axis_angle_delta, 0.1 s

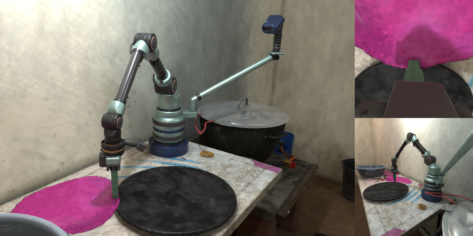R 398 -214 38, 0 0 -100, -100 1 0, 0. Camera 1248 -164 558, -94 15 -31, 15 99 2

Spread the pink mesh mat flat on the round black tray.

position: 0.0 0.6 -0.2; rotation: 0.48 0.87 -0.13 0.2
